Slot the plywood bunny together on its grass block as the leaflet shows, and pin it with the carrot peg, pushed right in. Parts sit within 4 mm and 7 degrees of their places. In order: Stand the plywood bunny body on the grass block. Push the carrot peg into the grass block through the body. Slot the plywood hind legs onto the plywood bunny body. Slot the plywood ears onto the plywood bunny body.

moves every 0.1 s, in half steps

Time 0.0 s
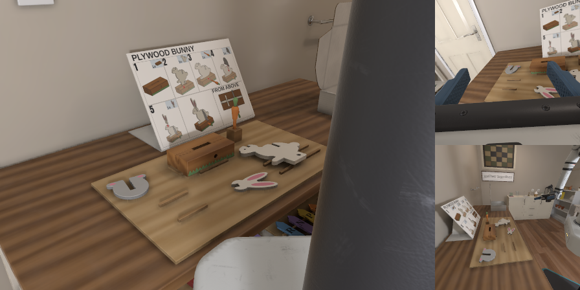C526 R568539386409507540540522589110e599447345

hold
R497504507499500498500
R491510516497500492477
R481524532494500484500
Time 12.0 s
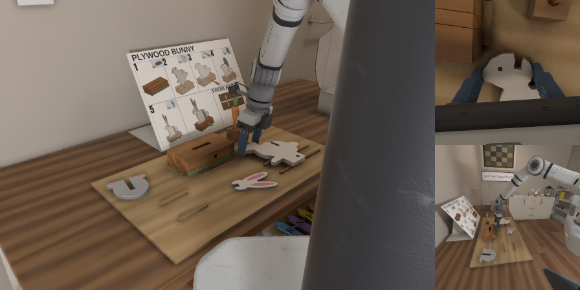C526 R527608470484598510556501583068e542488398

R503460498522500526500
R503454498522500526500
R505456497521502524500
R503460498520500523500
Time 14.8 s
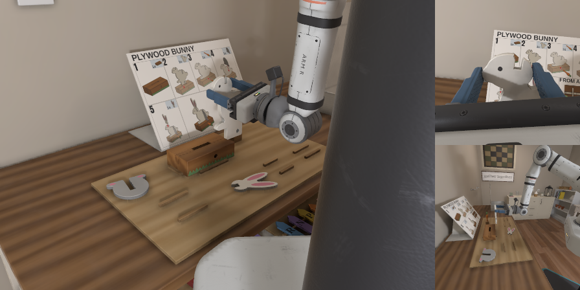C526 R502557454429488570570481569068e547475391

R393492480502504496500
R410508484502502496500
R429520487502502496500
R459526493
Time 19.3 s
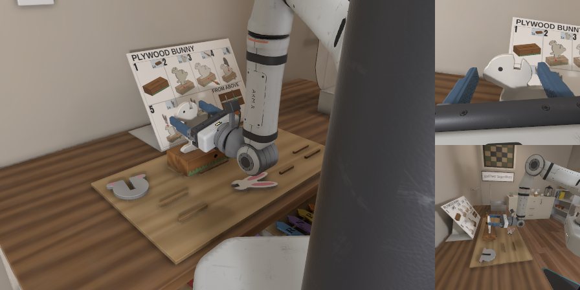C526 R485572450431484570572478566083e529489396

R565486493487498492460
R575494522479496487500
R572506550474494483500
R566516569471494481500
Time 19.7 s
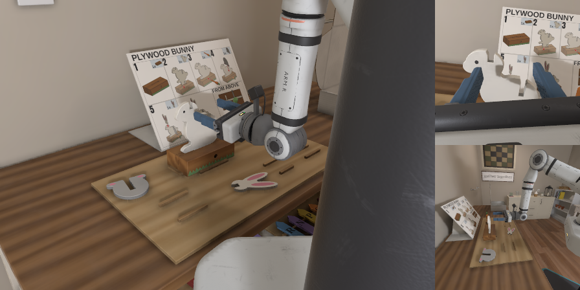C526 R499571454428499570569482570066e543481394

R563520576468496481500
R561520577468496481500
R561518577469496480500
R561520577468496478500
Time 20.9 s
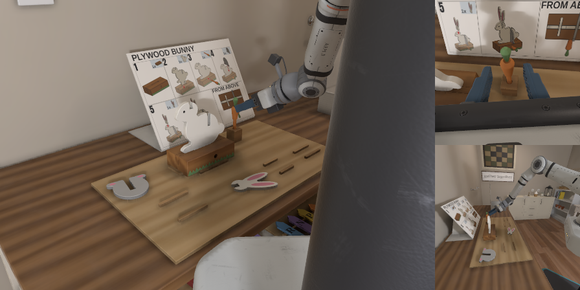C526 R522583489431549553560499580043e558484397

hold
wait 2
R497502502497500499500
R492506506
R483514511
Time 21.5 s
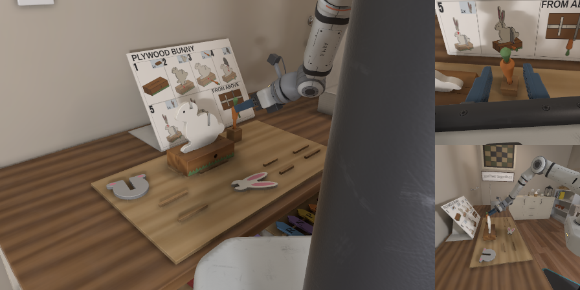C526 R521583489431550552560499580043e557485397

R480518513
R478516514
R482510512
R488508508
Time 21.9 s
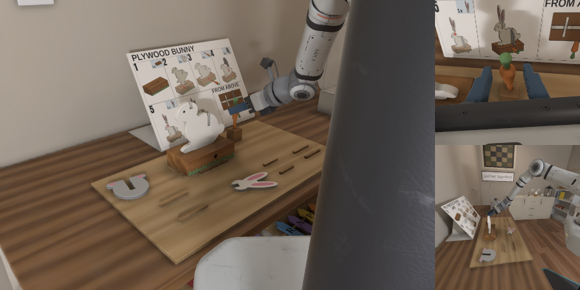C526 R517586492431550552560499580043e555489399

R493506504
hold
hold
R500498500498500501460
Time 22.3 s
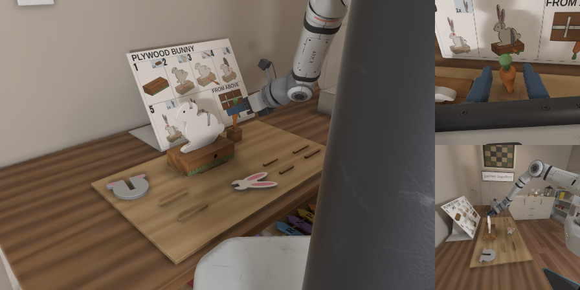C526 R516587493431550552560499580043e555490399

R500498500498500501460
R500500500500500500460
R499500498500500500466
hold
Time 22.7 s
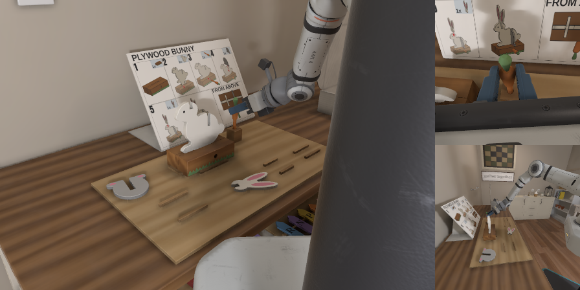C526 R516587493431550552560500580023e555490399

hold
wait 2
R500490500
R500478500
R502456499
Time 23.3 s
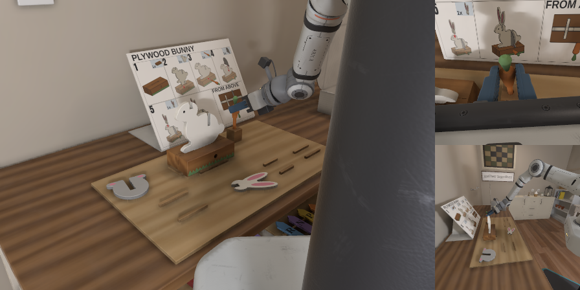C526 R516585493431550552560500580022e554489399

R501438497501500497500
R502428492503496491500
R502432484503490483500
R504454481505486475500
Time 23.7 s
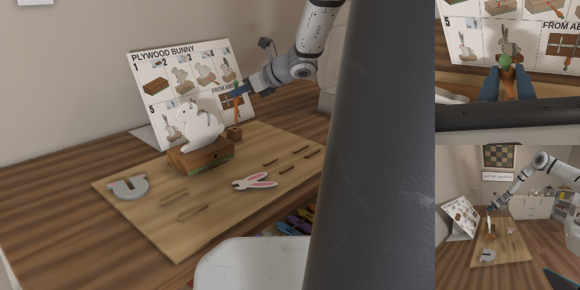C526 R517572491432553551558495582022e554478393

R505482475508482468500
R504500473508480466500
R505506472508478466500
R507506474509478467500
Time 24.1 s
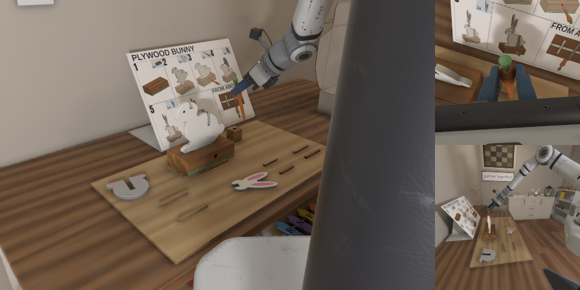C526 R517570486440566545543479588022e552471389

R507508474509478467500
R507508474509480467500
R505508472509478467500
R507508474509478470500
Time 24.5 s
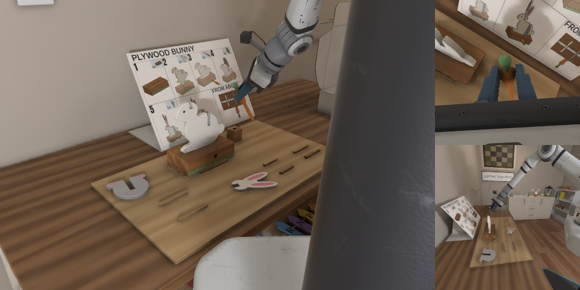C526 R519572481450576541522465591022e550467386

R507508474509476470500
R507508474510476469500
R507508474510476469500
R508508476509476470500
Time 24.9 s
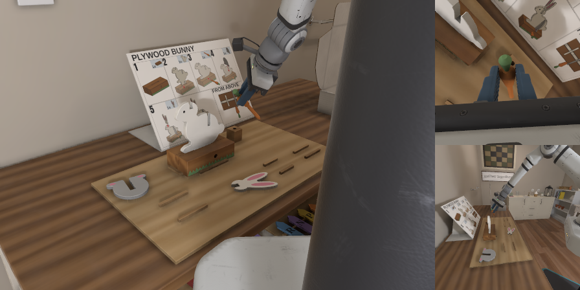C526 R520574475461583539497456590022e547463383

R508510476509474470500
R506510477510474472500
R507510474510474472500
R507510474508474473500
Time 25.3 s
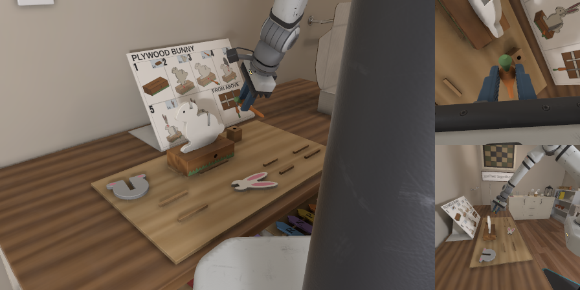C526 R521576470472588539471454584022e544460381

R505510475508472473500
R506510477509472474500
R506510477509470474500
R507512474509470474500
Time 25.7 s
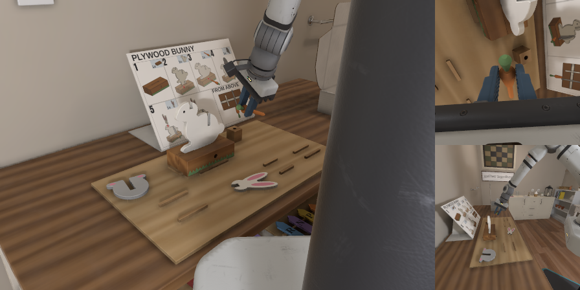C526 R522578465481590539446457573022e542458379

R505512475510470476500
R505512475509470477500
R505512475509468477500
R505514475507468478500
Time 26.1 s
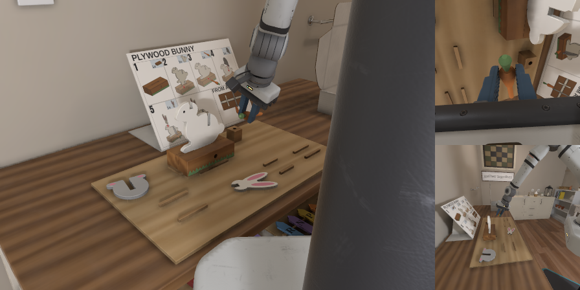C526 R523581460488590542425464555022e540457377

R505514475507468478500
R505514475507468478500
R505516475508466480500
R504516473507466481500
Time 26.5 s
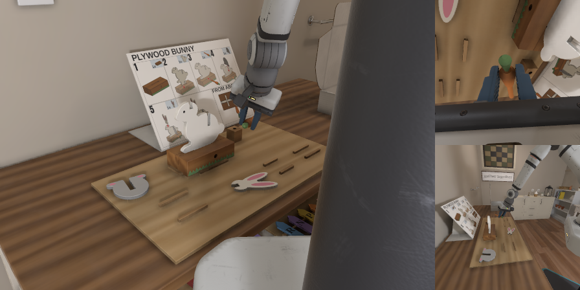C526 R524584455491589544409475534022e539456376

R504516473508466483500
R503516476507468486500
R502516477506470487500
R502516477504468488500
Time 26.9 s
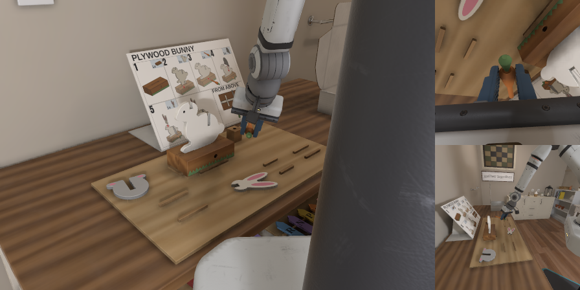C526 R525588450491588546402484510022e538456376

R502518474505466489500
R502520470505464489500
R502522470505462489500
R502522470505462489500
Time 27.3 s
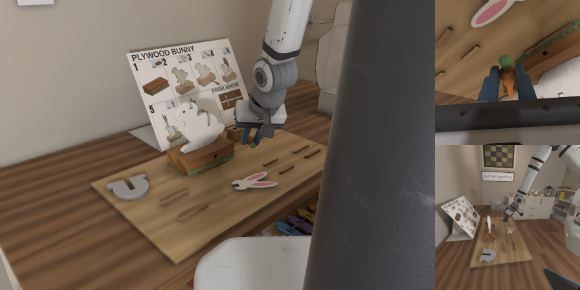C526 R525592444486588546402493484022e539457377

R502524470504462492500
R500524471506462494500
R500526468504462495500
R499528467503462498500
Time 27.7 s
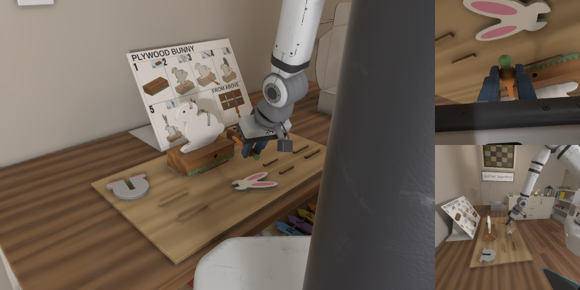C526 R525597438478587544410499457022e542459379

R499530467502462499500
R494532473503464501500
R492534481503468501500
R489532491501478502500
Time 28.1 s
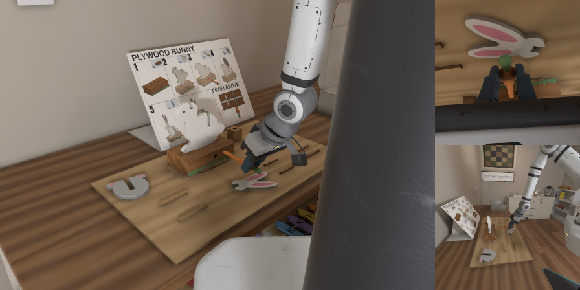C526 R524604432468587539423500436022e544464384

R488526501
R490516507500496500500
hold
hold
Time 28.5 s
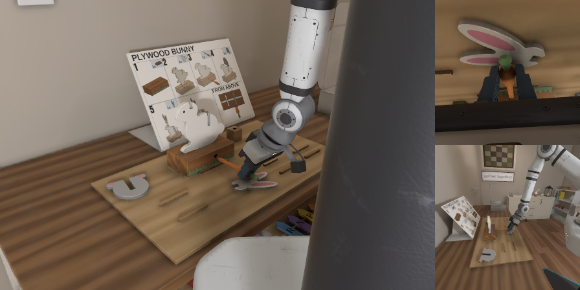C526 R522608433466586537427500432022e544468386

hold
hold
hold
R498498501
R494498506501502502500
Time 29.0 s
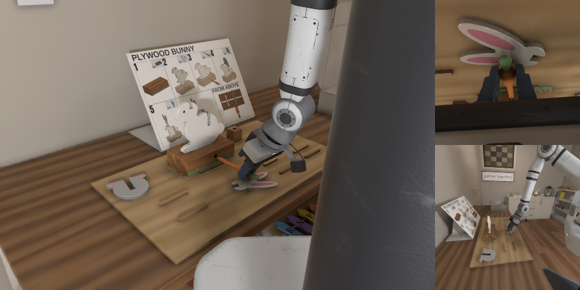C526 R522607433466586537427500432022e544467386

R492500510503502501500
R492500510
R493500507
R493500507
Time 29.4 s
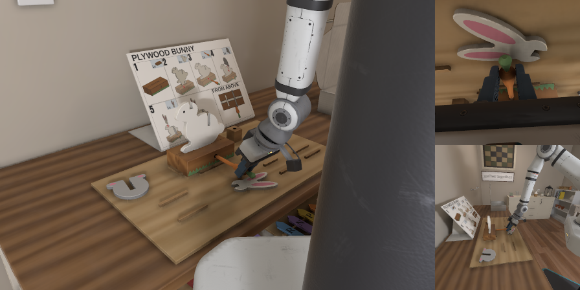C526 R520608435466586538426501432022e543468387

R491500508
R491498508
R491498508
R491500508
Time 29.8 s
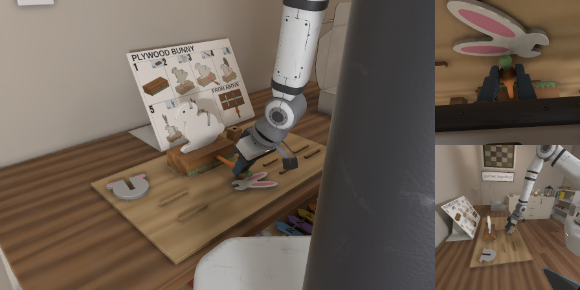C526 R518607437466586538426501432022e541468387

R491500508
R493500507
R493500507
R491500508
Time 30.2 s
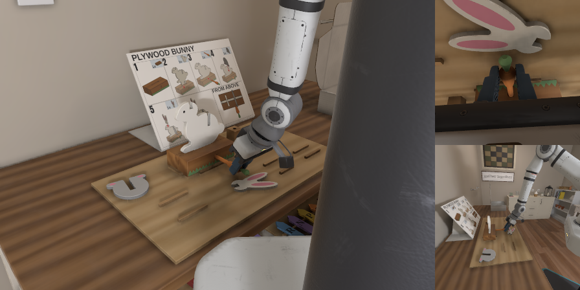C526 R517608439466586538426501432022e540469387

R491500508
R493498507
R493498507
R491498508
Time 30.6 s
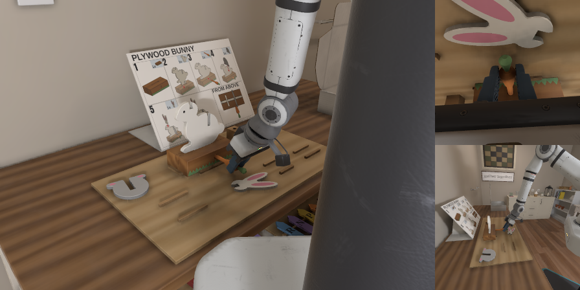C526 R515607441466586538426501432022e539469387

R491500508
R492500510
R491500508
R491500508
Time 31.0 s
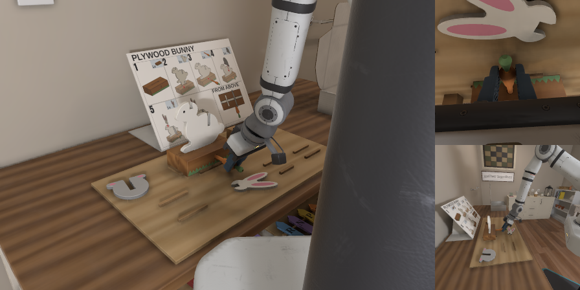C526 R513608443466586538426501432022e538470388

R491498508
R491498508
R491500508
R493500507
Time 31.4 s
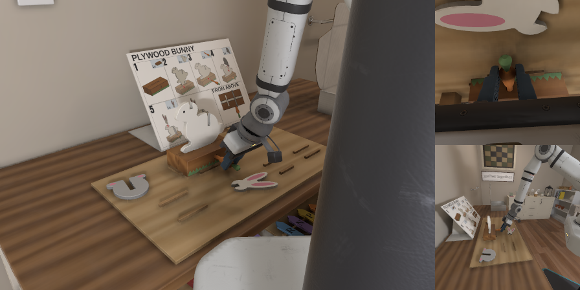C526 R511608445466586538426501432022e537471388

R493500507
R491500508
R491500508
R491498508
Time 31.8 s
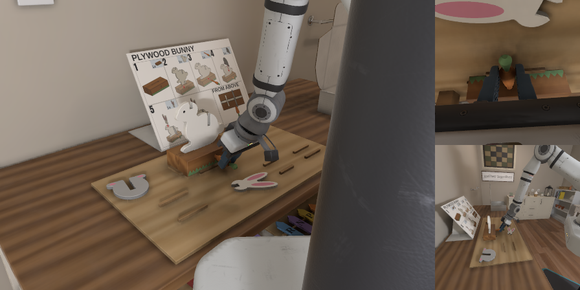C526 R510608446466586538426501432022e536472388

R493498507
R491500508
R491500508
R491500508
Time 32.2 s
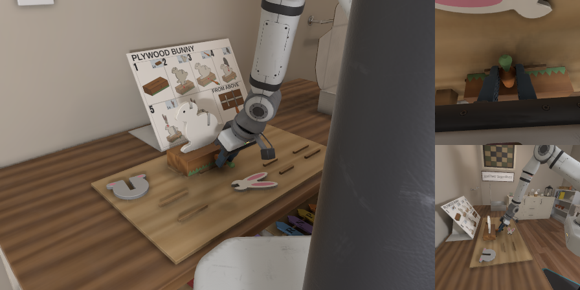C526 R508607448466586538426501432022e535472388

R493498507
R498500504
R500500500
hold
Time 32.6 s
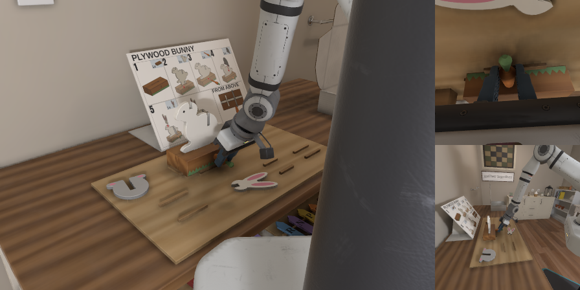C526 R508608449466586538426501432022e535473388

hold
R500498500500500500515
hold
hold
